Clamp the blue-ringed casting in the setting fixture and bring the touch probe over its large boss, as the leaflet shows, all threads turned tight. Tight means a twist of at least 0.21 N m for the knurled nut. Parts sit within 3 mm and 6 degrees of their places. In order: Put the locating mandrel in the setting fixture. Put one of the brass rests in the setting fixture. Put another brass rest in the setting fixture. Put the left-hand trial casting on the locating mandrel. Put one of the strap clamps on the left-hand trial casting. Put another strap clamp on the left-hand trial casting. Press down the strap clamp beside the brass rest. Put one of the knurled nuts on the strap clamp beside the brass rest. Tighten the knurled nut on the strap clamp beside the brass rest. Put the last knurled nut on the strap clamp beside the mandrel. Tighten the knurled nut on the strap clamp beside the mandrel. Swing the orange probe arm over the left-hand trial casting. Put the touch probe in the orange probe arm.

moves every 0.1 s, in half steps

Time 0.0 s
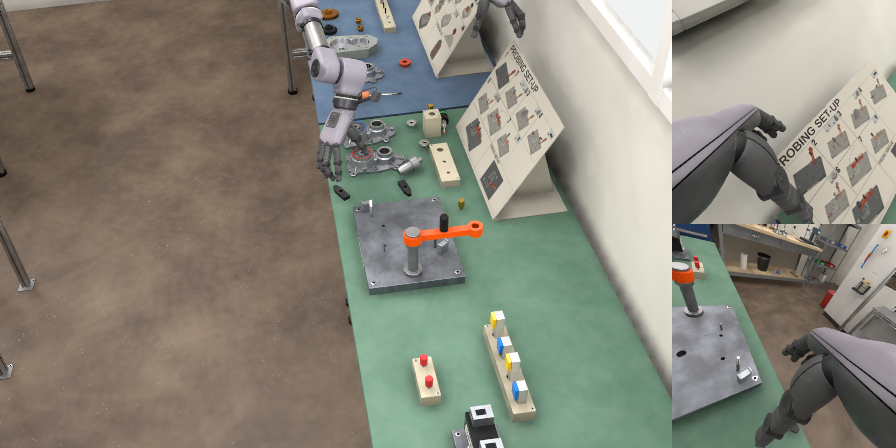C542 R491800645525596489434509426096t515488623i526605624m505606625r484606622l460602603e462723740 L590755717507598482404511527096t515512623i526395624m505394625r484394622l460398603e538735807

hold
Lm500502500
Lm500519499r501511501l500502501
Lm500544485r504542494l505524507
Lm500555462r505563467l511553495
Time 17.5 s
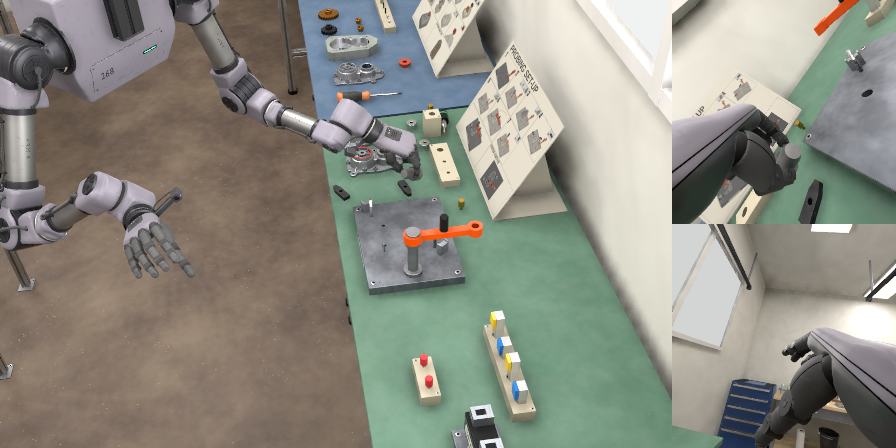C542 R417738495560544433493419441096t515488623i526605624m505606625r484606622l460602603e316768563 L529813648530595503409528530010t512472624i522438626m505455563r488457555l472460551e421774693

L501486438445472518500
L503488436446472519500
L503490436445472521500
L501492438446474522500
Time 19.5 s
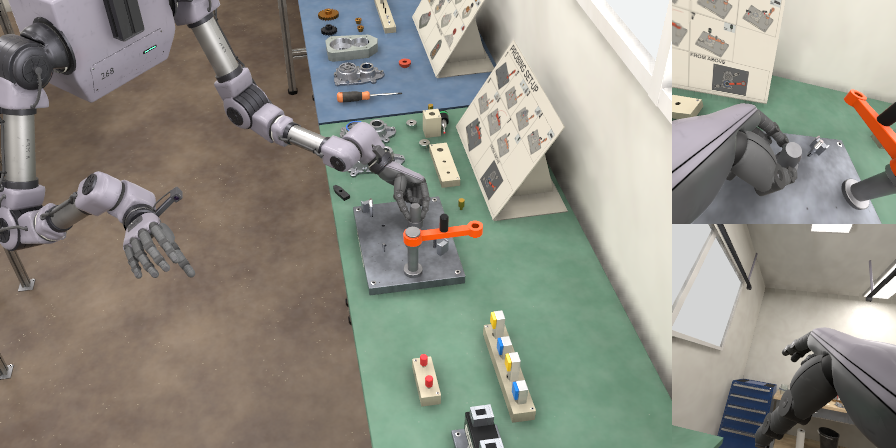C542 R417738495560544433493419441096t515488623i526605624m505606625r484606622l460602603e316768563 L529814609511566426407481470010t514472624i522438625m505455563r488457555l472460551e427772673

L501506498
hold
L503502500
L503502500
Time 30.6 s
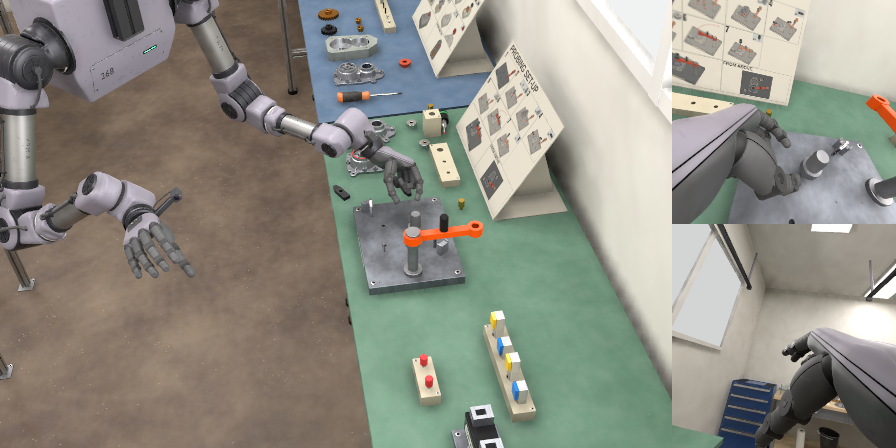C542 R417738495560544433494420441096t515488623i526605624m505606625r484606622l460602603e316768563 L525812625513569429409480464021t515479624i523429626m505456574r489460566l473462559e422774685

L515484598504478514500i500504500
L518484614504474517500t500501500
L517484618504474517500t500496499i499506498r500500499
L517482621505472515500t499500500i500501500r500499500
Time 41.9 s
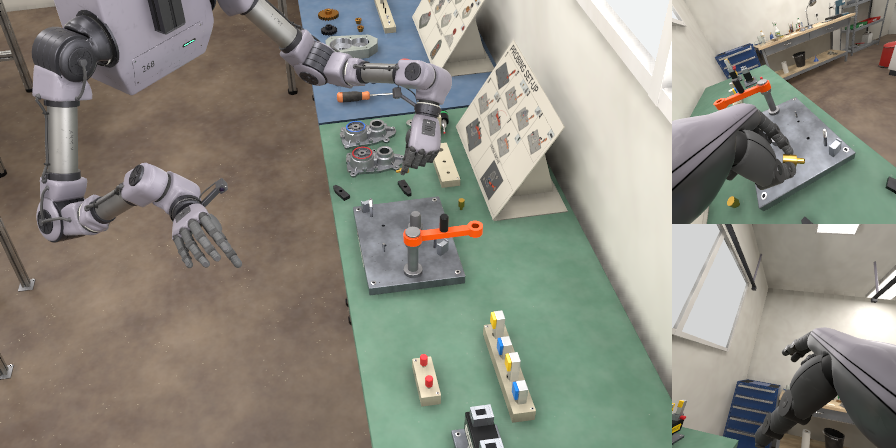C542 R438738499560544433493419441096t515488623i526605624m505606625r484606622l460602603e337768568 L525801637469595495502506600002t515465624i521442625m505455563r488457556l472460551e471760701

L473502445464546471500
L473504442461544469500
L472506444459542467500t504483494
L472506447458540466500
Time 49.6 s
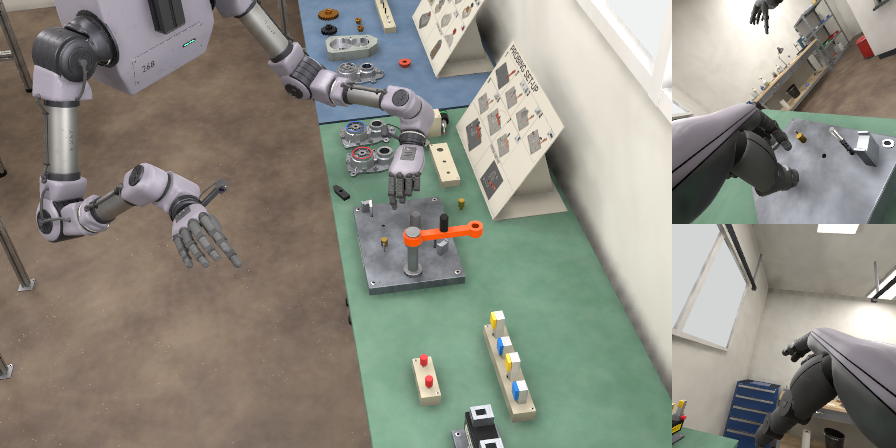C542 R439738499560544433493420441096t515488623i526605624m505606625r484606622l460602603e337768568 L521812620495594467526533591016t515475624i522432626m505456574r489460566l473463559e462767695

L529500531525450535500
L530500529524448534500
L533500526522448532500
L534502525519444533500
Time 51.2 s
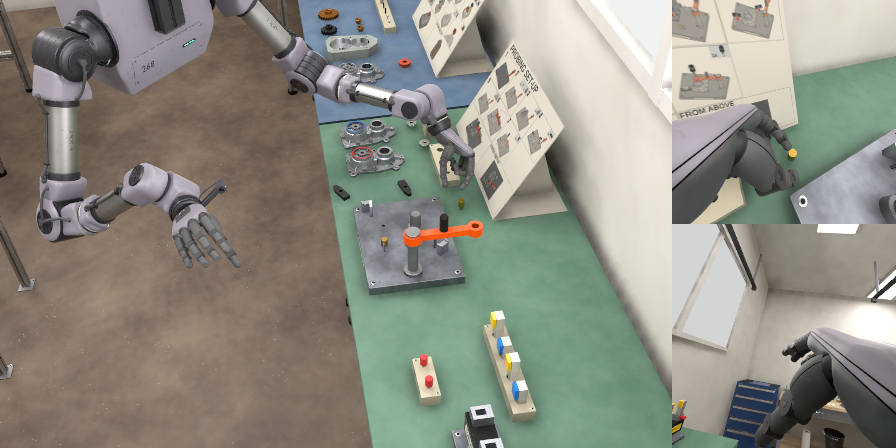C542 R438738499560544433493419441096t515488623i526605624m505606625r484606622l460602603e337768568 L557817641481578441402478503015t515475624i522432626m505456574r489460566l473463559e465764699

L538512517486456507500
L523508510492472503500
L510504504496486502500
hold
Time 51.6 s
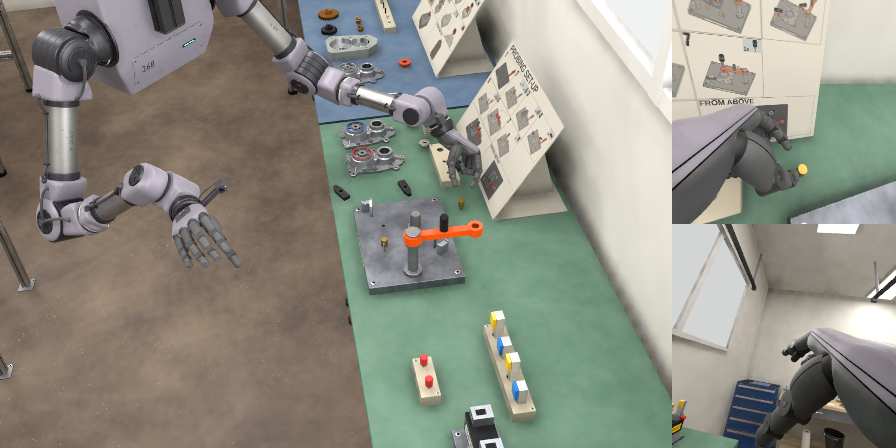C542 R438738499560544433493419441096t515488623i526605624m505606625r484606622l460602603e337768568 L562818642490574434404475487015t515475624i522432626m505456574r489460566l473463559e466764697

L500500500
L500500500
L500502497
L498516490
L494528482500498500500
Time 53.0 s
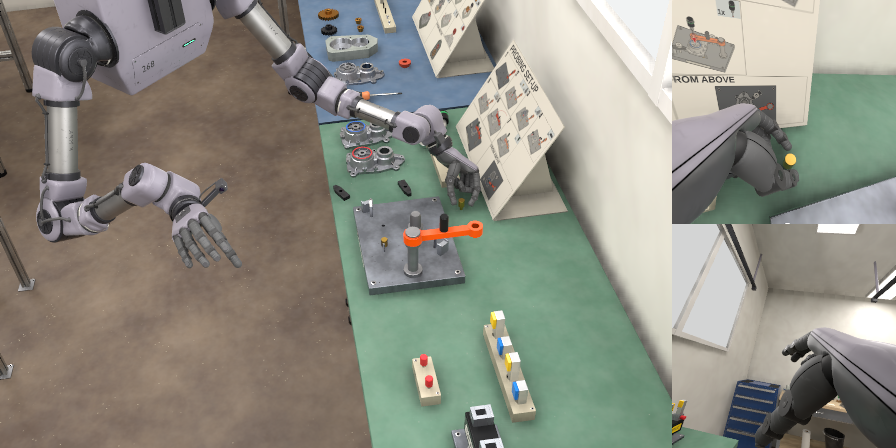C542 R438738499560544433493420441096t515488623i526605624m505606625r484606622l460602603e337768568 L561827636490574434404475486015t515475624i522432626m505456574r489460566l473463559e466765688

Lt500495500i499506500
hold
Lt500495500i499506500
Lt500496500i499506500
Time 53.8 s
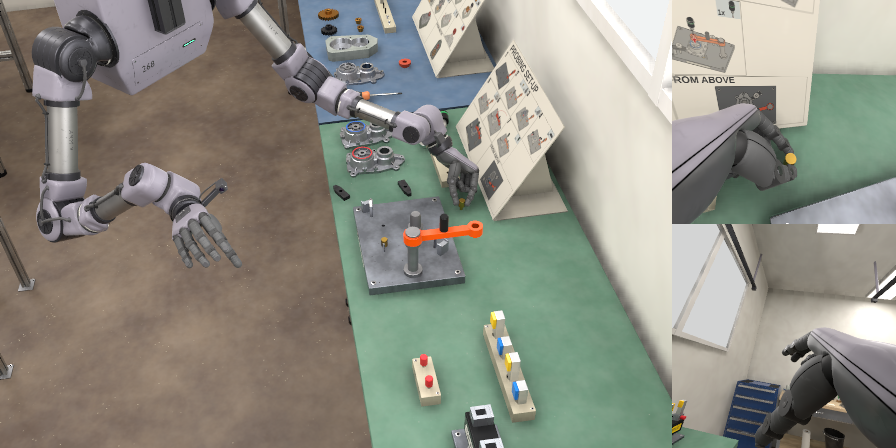C542 R438738499560544433493420441096t515488623i526605624m505606625r484606622l460602603e337768568 L561827636490574434404475486004t515469625i521442626m505456574r489460566l473463559e466765688

Lt502483494i499516492
Lt503483494i499516493m500500497r500500497l500500497
Lt504483494i499517493m500500497r500500497
Lt504483495m500500497r500500497l500500498
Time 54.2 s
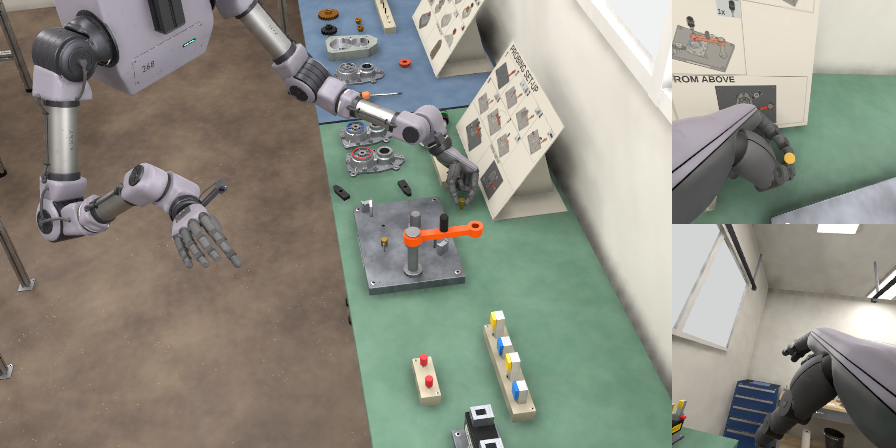C542 R438738499560544433493420441096t515488623i526605624m505606625r484606622l460602603e337768568 L561827636490574434404475486002t513467624i521443625m505456570r489460562l473463556e466765688

Lm500500497r500500497l500500498
Lm500500497r500500497l500500498
L500496500
L500480500m500500497r500499497l500499498
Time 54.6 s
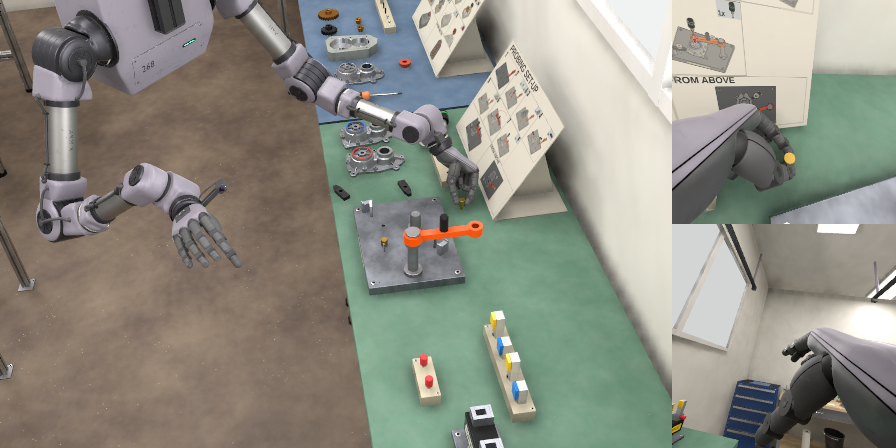C542 R438738499560544433493420441096t515488623i526605624m505606625r484606622l460602603e337768568 L561827636490574434404475486002t513467624i521443626m505456566r489460559l473462554e466765689

L500460500504504498500
L497444497515518495500t505484495m500500497l500499498
L495434493526530491500m500499498r500499499l500499498
L492432491535540488500
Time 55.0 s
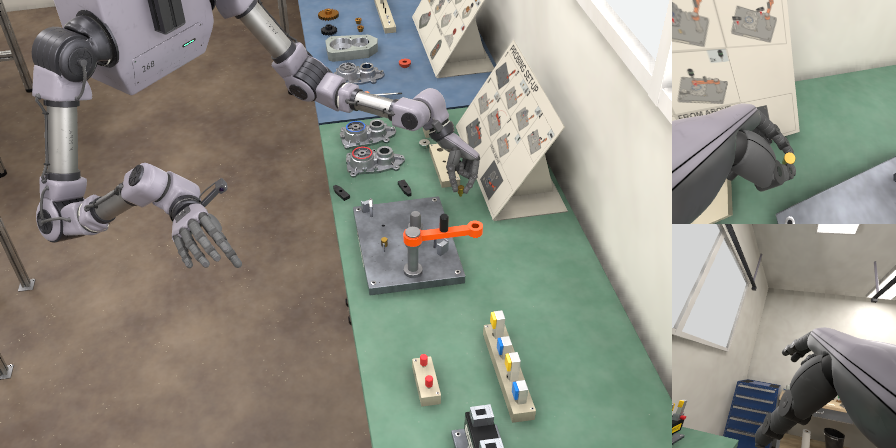C542 R438738499560544433493420441096t515488623i526605624m505606625r484606622l460602603e337768568 L559815635485583447402481498002t514467624i521443626m505456563r488459556l473461552e466765691

L491434489537544487500
L489440488539546489500
L491444486540546490500
L489450485540546490500
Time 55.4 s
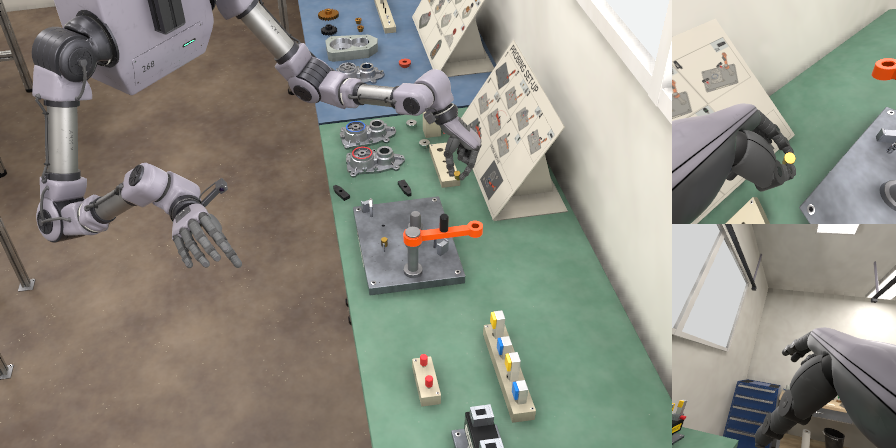C542 R438738499560544433493419441096t515488623i526605624m505606625r484606622l460602603e337768568 L557802634481596479404486526003t514467624i521443626m505455563r488458556l472461551e469763685

L486452485540546490500
L485456487542546491500
L486462488542544494500
L488468487538540496500
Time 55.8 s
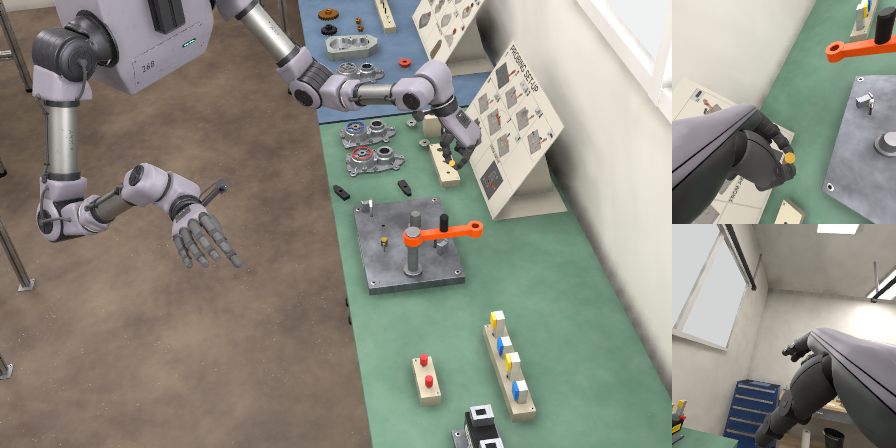C542 R438738499560544433493419441096t515488623i526605624m505606625r484606622l460602603e337768568 L554794633486598515416480551003t514467624i521443626m505455563r488458556l472461551e470760674

L489474488531534498500
L491484492523524498500
L495490496514514499500
L497496497507506501500
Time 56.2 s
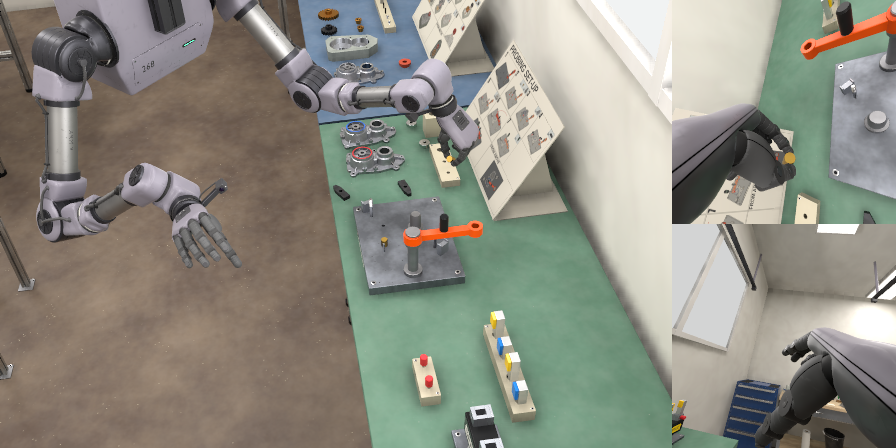C542 R438738499560544433493419441096t515488623i526605624m505606625r484606622l460602603e337768568 L553790632491595531425473560003t514467624i521443626m505455563r488458556l472461551e470758667

hold
hold
L502498501
R500490500e500490500 L502490501e499492502
R500474500e500476500 L500474500e499476502
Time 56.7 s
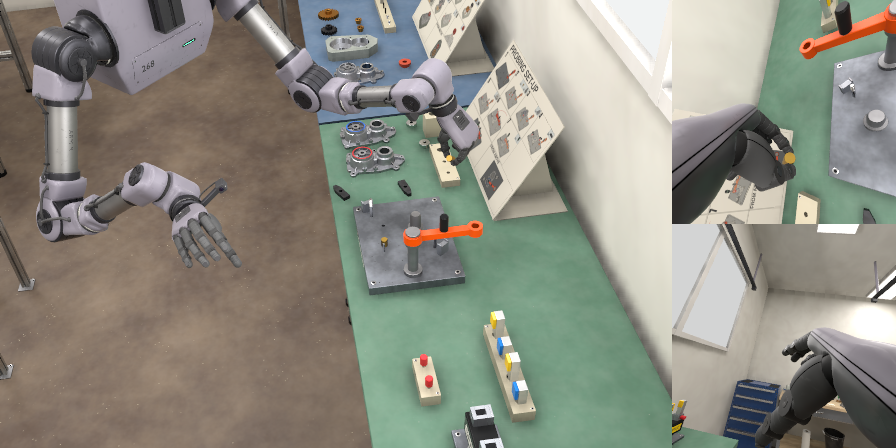C542 R438737499560544433493420441096t515488623i526605624m505606625r484606622l460602603e337767568 L553789632491594532425472560003t514467624i521443626m505455563r488458556l472461551e471757666

R500460500e501462498 L500460500e499464502
R500450500e501456496 L500450500e500458500
R500448500e501454493 L500450500e500456500
R500456500e500458497 L500456500e500458500
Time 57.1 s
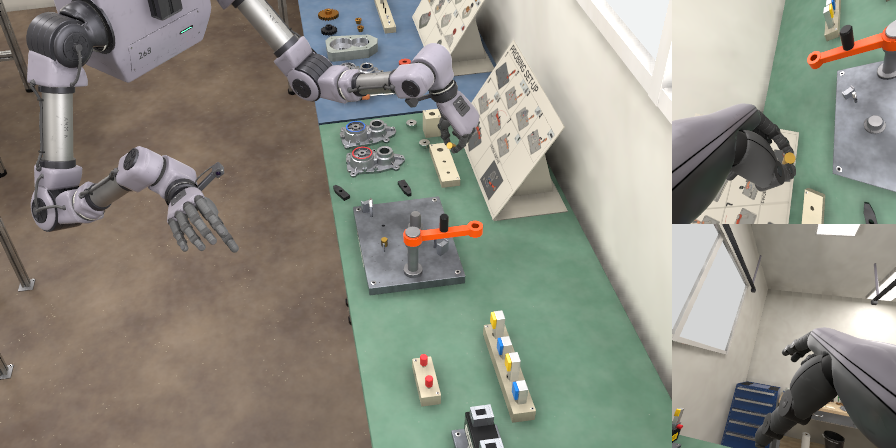C542 R438727499560544433493420441096t515488623i526605624m505606625r484606622l460602603e337758567 L553779632491594532425473560003t514467624i521443626m505455563r488458556l472461551e471748666

R500460500e500460500 L500460500e500460500
R500462500e502460501 L500460500e500460500
R501466498e500462506 L501466498e499460502
R500480500e499470510 L500480500e496470502
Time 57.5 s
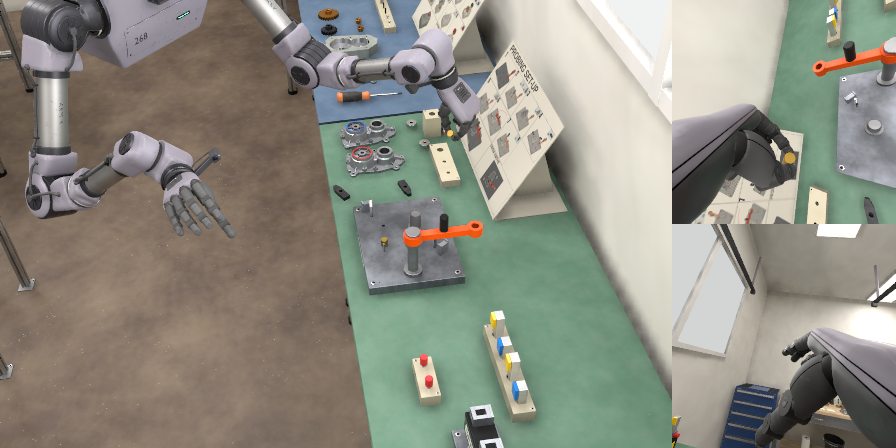C542 R439718499560544433493420441096t515488623i526605624m505606625r484606622l460602603e337750567 L553771632491594532425473560003t514467624i521443626m505455563r488458556l472461551e471739666

hold
hold
hold
hold
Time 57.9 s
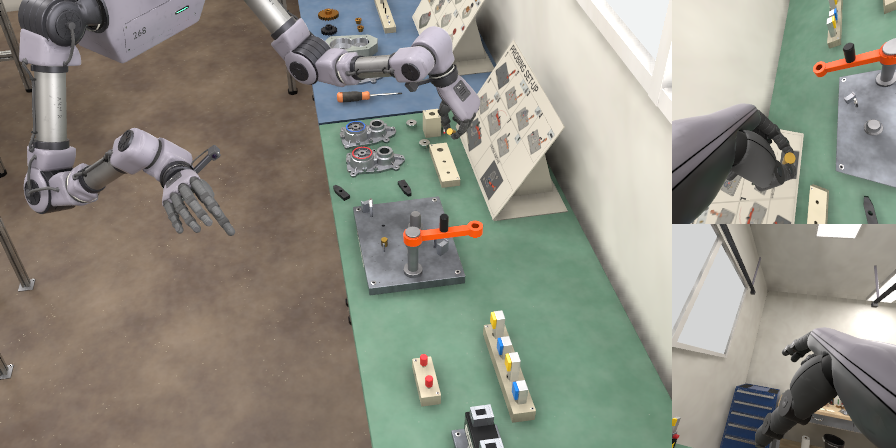C542 R438718499560544433493419441096t515488623i526605624m505606625r484606622l460602603e337748568 L553770632491594532425472560003t514467624i521443626m505455563r488458556l472461551e470738666

Lt505483494r500499500l500499500
B501497500
B506489500
L500500497 B512477500
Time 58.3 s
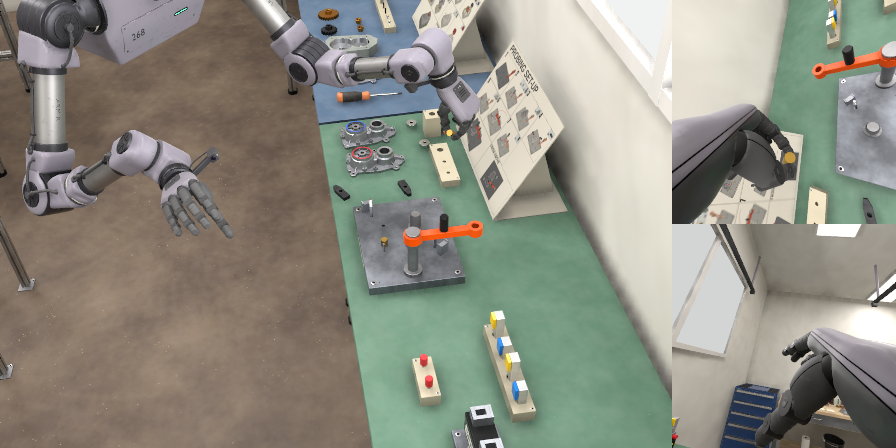C542 R438718496560544433493420441096t515488623i526605624m505606625r484606622l460602603e337748566 L552770629491594532425472560003t515467624i521443626m505455563r488457556l472460551e470738664

B518465500
B522455500
B525449500
B528446501
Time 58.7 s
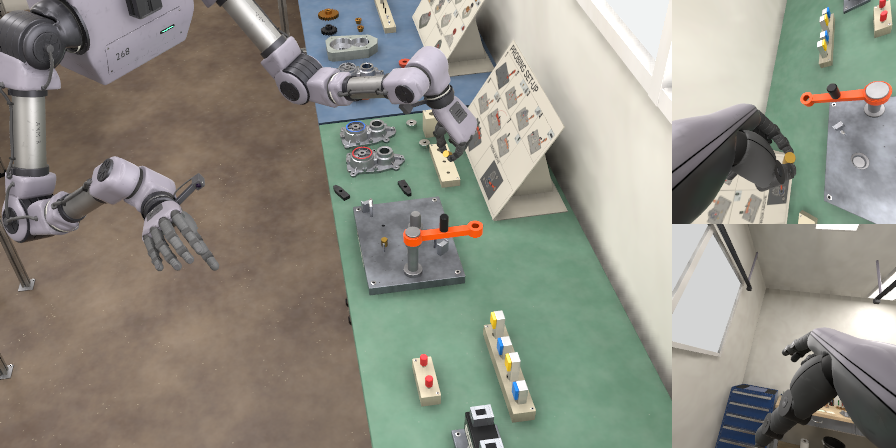C542 R433718475560544433493420441096t515488623i526605624m505606625r484606622l460602603e333748546 L547770608491594532425472560003t515467624i521443626m505455563r488457556l472460551e466738645

B529444501
B527447500
B524452500
B520459500
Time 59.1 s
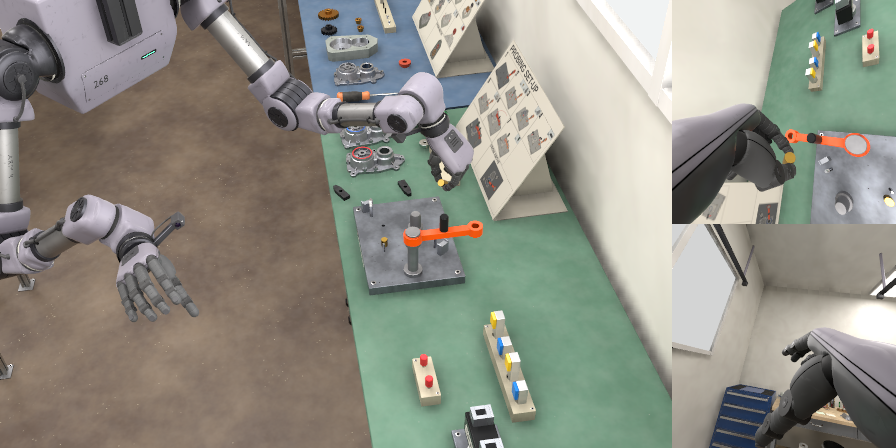C542 R428717449560544433493419441096t515488623i526605624m505606625r484606622l460602603e327748520 L542770582490594532425472560003t515467624i521443626m505455563r488457556l472460551e461738619

B515469500
B510481500
B504492500
hold
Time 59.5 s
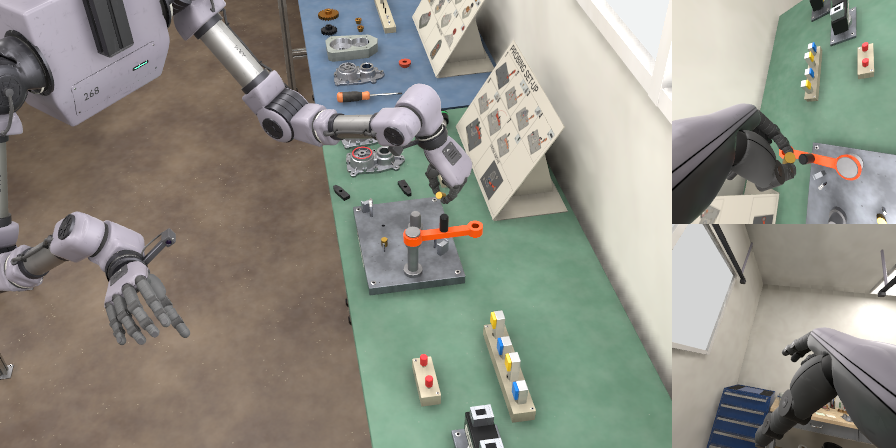C542 R427717441560544433493419441096t515488623i526605624m505606625r484606622l460602603e325748510 L541770574491594532425472560003t515467624i521443626m505455563r488457556l472460551e458738609

hold
hold
hold
hold
hold
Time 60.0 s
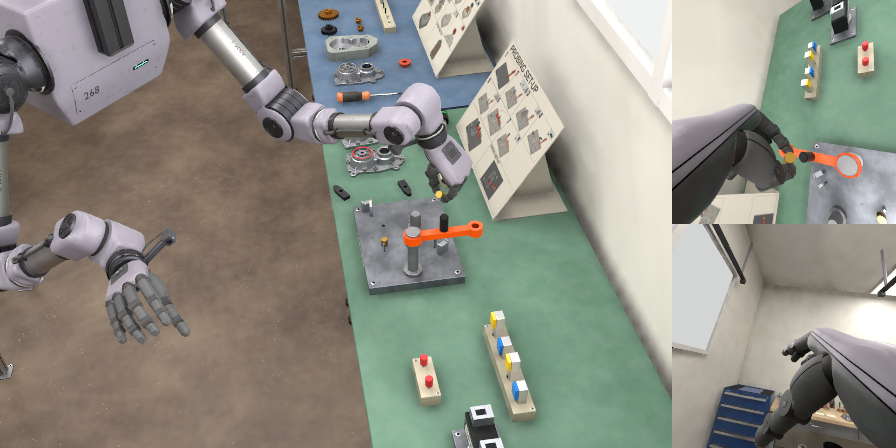C542 R426718442560544433493420441096t515488623i526605624m505606625r484606622l460602603e325748510 L541770575491594532425472560003t515467624i521443626m505455563r488457556l472460551e458738609

L492506512511514502500
L485514527523530504500
L477520536532544506500
L475524541536552510500
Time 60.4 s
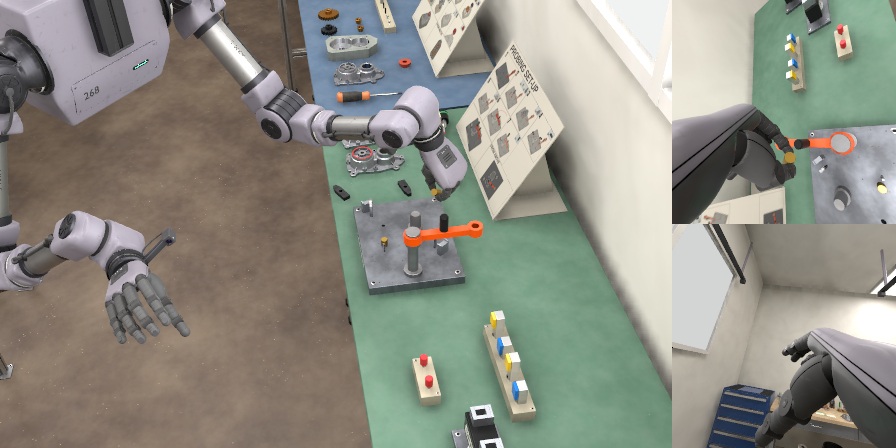C542 R427718442560544433493420441096t515488623i526605624m505606625r484606622l460602603e325748510 L538773580496589546438461568003t515467624i521443626m505455563r488457556l472460551e457739609

L472526545539556513500
L473526543538556514500
L473528543537556516500
L476528540535556517500
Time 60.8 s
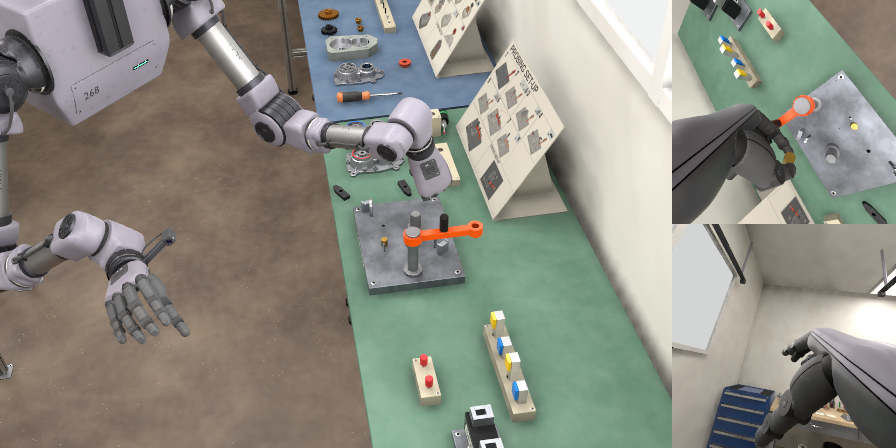C542 R426718442560544433493420441096t515488623i526605624m505606625r484606622l460602603e325748510 L533778591512573568474437573003t515467624i521443626m505455563r488457556l472460551e453741610

L474530539535556520500
L474532536531556522500
L475532534529556525500
L474534536530556526500
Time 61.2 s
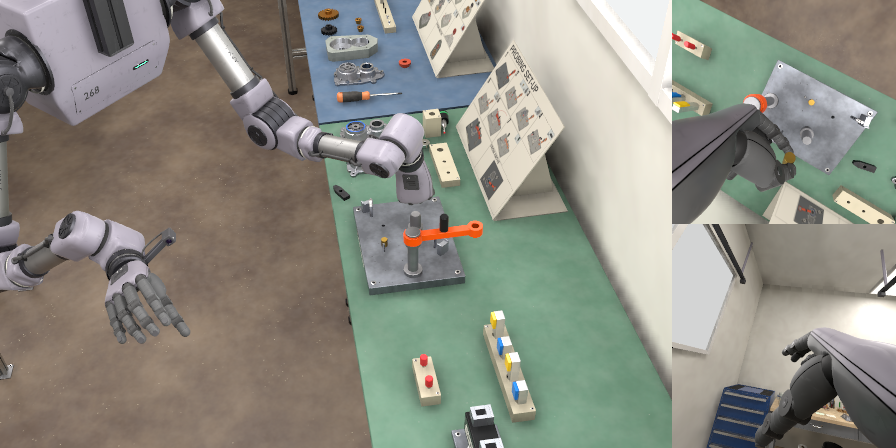C542 R427718442560544433493420441096t515488623i526605624m505606625r484606622l460602603e325748510 L528784599533559574515420557003t515467624i521443626m505455563r488457556l472460551e449744611

L475534532529554528500
L474536530529556531500
L475536529526554531500
L474538527524554534500
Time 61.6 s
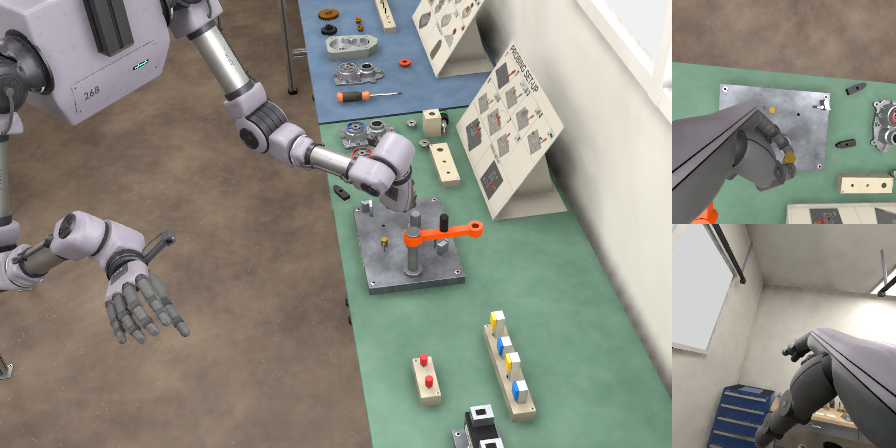C542 R427718442560544433493420441096t515488623i526605624m505606625r484606622l460602603e325748510 L523792606551553568551418526003t515467624i521443626m505455563r488457556l472460551e444747612

L472538523524554537500
L470538522523554538500
L470538522521552540500
L470540522521550540500
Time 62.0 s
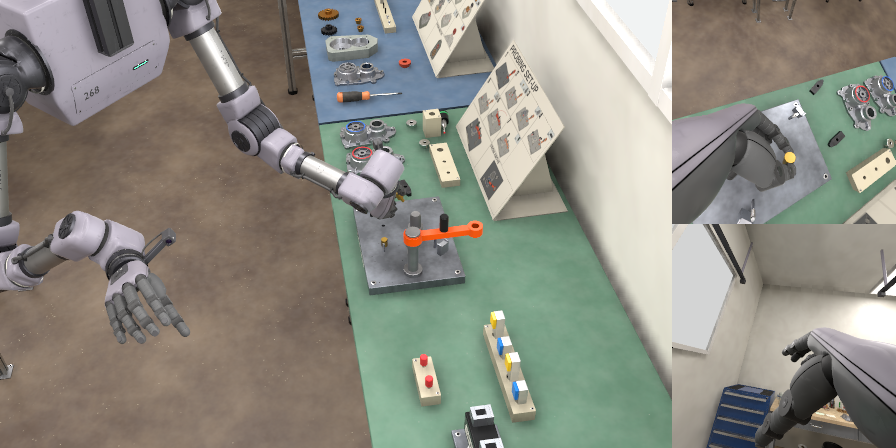C542 R426718442560544433493420441096t515488623i526605624m505606625r484606622l460602603e325748510 L517800610560559555575435487003t515467624i521443626m505455563r488457556l472460551e439749613

L467542519520550541500
L467542516519548543500
L467546516517544541500
L474546515514536536500
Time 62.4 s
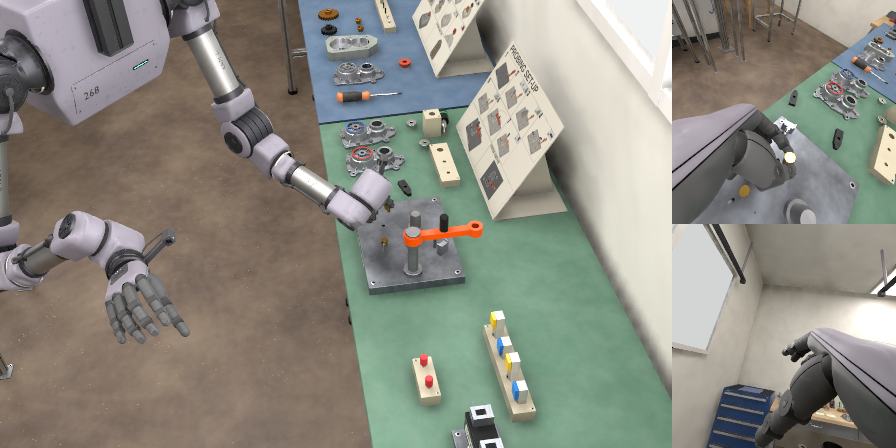C542 R426718442560544433493420441096t515488623i526605624m505606625r484606622l460602603e325748510 L510810614557570542580464451003t515467624i521443626m505455563r488457556l472460551e435751613

L482542508509522523500
L493534502
L500518500
L500506500
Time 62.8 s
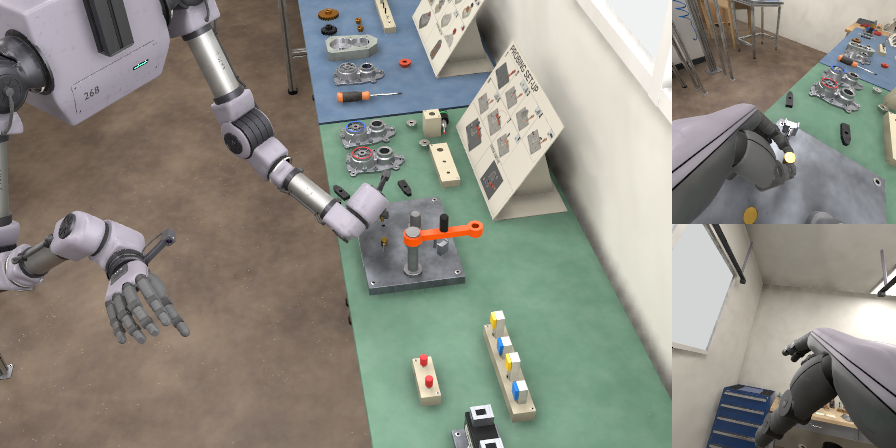C542 R427718442560544433493419441096t515488623i526605624m505606625r484606622l460602603e325748510 L508818615554574540578475442003t515467624i521443626m505455563r488457556l472460551e436750612

hold
hold
L501500498502500501500
L501504498503500503500
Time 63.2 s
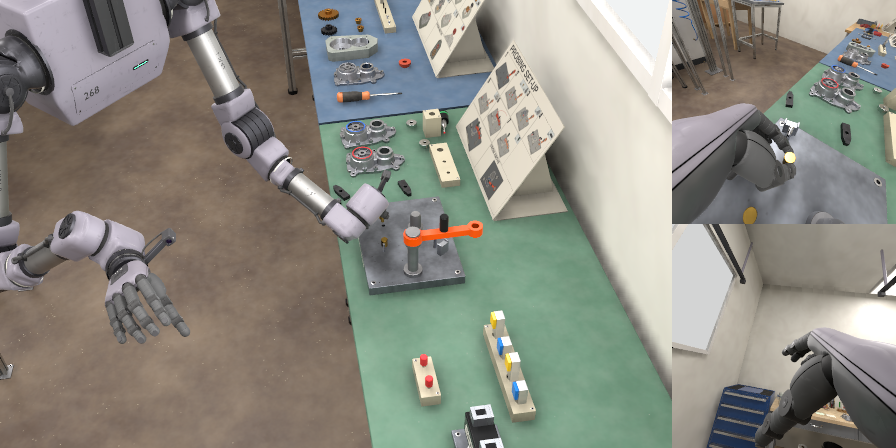C542 R426718442560544433493420441096t515488623i526605624m505606625r484606622l460602603e325748510 L508818615553574540578476442003t515467624i521443626m505455563r488457556l472460551e436750612

L503506497503500503500
L501508498503500505500
L503506500503500505500
L503506500505500504500
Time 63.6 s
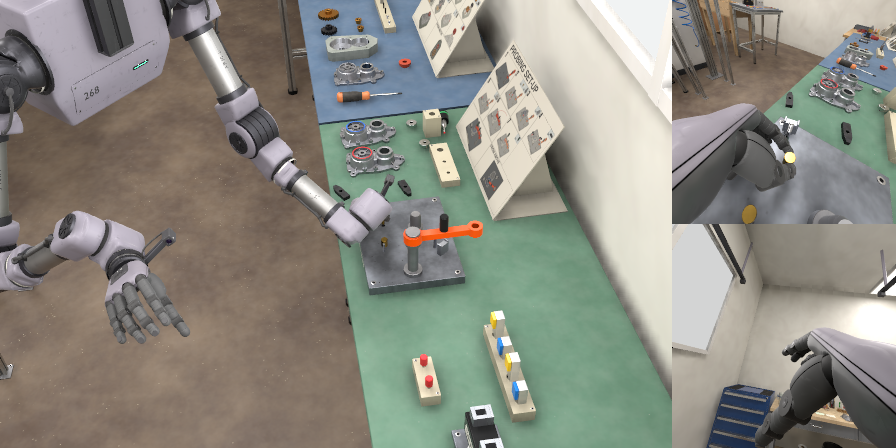C542 R427718442560544433493419441096t515488623i526605624m505606625r484606622l460602603e325748510 L508820615551575542579480442003t515467624i521443626m505455563r488457556l472460551e439748609

L501506498503500503500
L501506498
L500506500
L500504500
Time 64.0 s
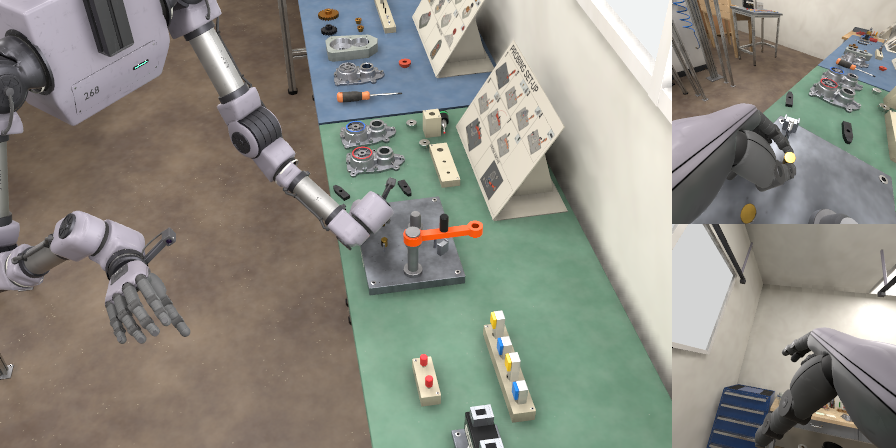C542 R427718442560544433493420441096t515488623i526605624m505606625r484606622l460602603e325748510 L508821615550575543579481441003t515467624i521443626m505455563r488457556l472460551e441747608

L500504500t505484495i499518492
L500504500
L500506500
L500506500
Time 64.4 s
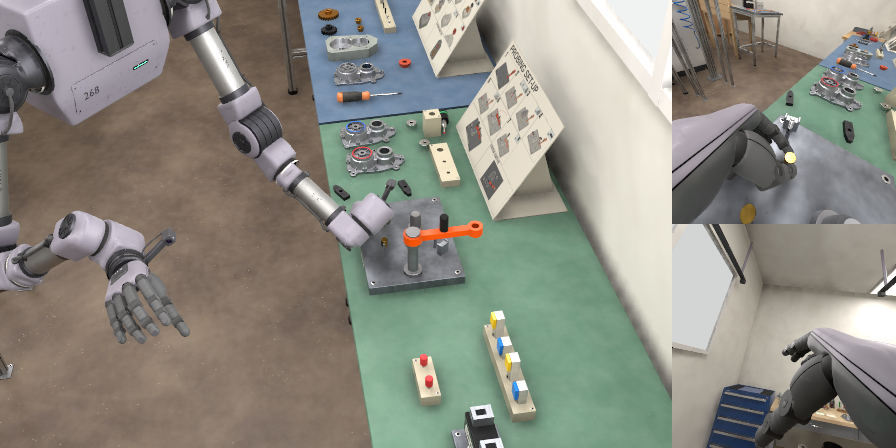C542 R426718442560544433493420441096t515488623i526605624m505606625r484606622l460602603e325748510 L508822615550575543579481442003t515467624i521443626m505455563r488457556l472460551e441747608

L501508498
L501508498
L500508500
L498508499
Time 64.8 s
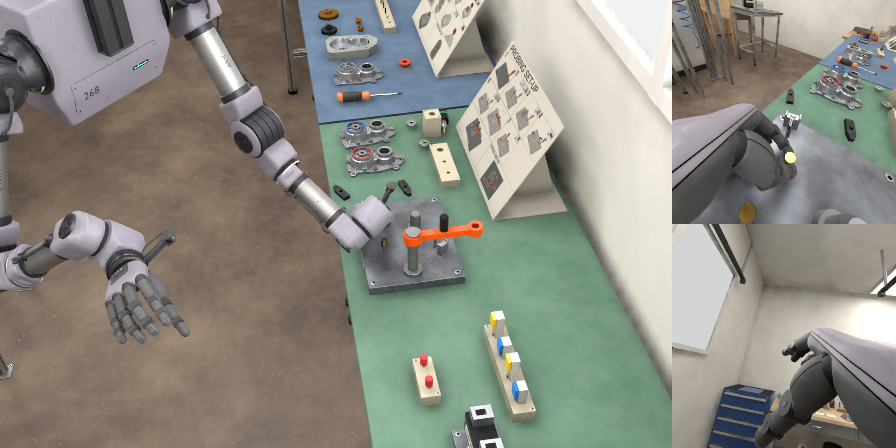C542 R426718442560544433493419441096t515488623i526605624m505606625r484606622l460602603e325748510 L508824615550575543579481442003t515467624i521443626m505455563r488457556l472460551e442746607

L500506500
hold
L500502500
L500500500
hold
Lt503484494
hold
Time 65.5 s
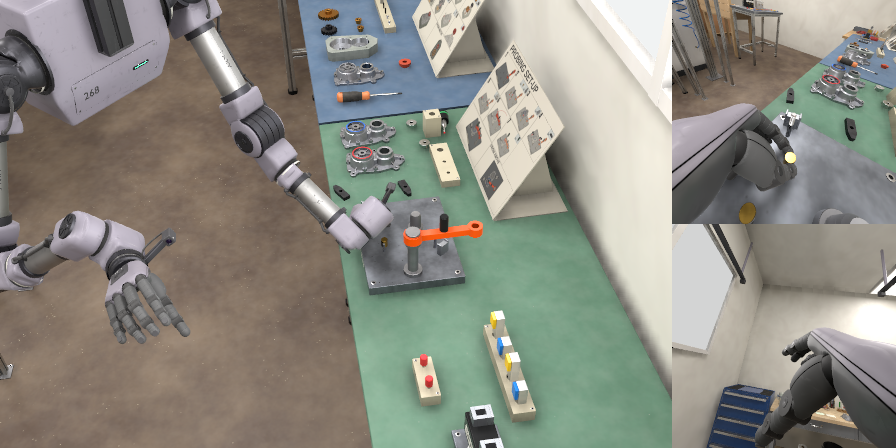C542 R427718442560544433493420441096t515488623i526605624m505606625r484606622l460602603e325748510 L508824615550575543579481442003t516467624i521443626m505455563r488457556l472460551e443746606

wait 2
Lt501491498i499509497
Lt500500501i500500501
Lt500501500i500499500
hold
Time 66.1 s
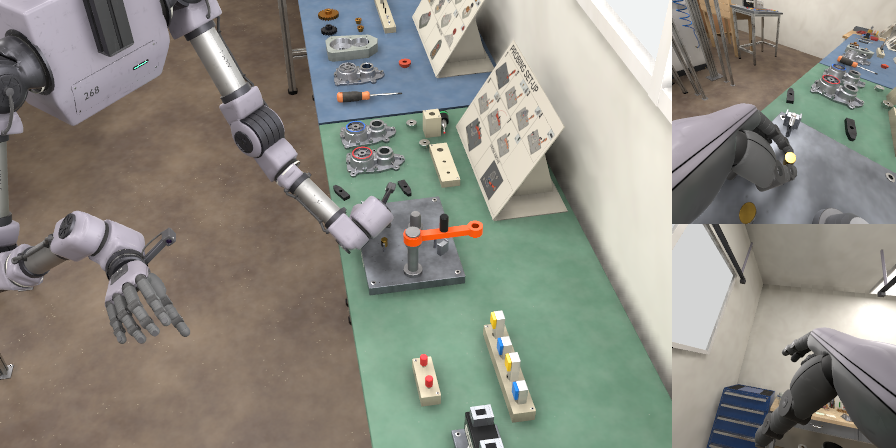C542 R426718442560544433493420441096t515488623i526605624m505606625r484606622l460602603e325748510 L508824615550575543579481442006t515469624i521441626m505455563r488457556l472460551e443746606

Lt500501499i500500499
Li500499500
Lt501505500i501495500m500500501
Lt501507500i501490499m500501505r500502504l500501504
Li501492500m500500506r500501505
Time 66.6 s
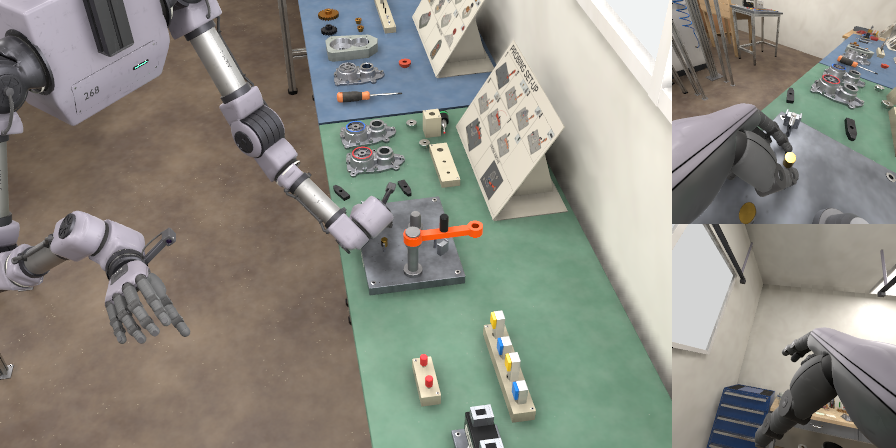C542 R427718442560544433493420441096t515488623i526605624m505606625r484606622l460602603e325748510 L508824615550575543579481442014t515474624i522434625m505456566r488458558l472461553e443746606

Lt500502500m500500506r500501505l500501504
Li500499500m500500506r500501506l500501504
Lm500501505l500501504
L497494497r500501504l500501503
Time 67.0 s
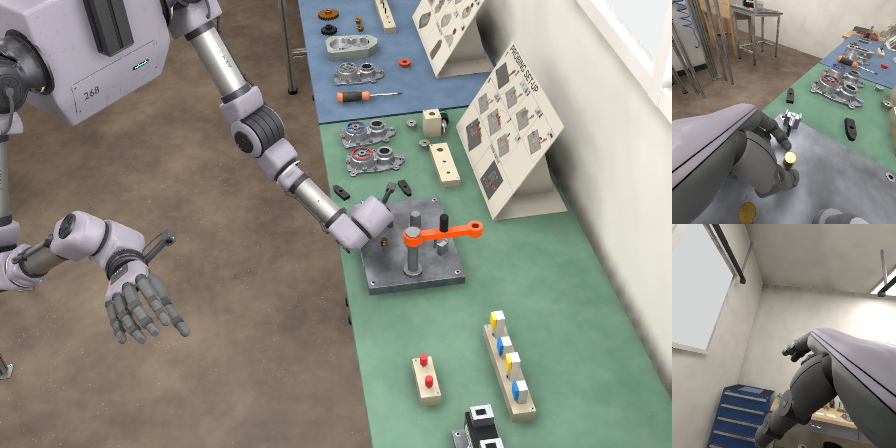C542 R427718442560544433493420441096t515488623i526605624m505606625r484606622l460602603e325748510 L508824615550575543579481442016t515475624i522432625m505456573r489460565l473462558e443746606

L489484491
L482474484
L476468482
L479470484
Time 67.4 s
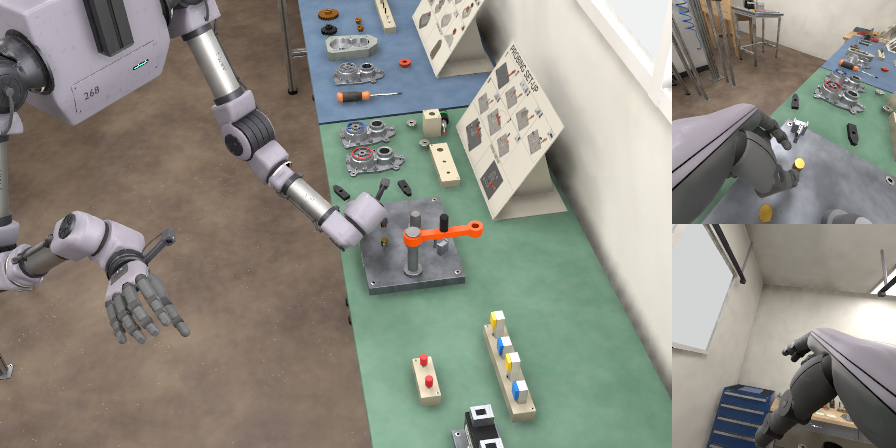C542 R426718442560544433493420441096t515488623i526605624m505606625r484606622l460602603e325748510 L504818611550575543579481442016t515475624i522432625m505457574r489460566l473462559e437749608

L485478487
L492486491
L497494497
hold
hold
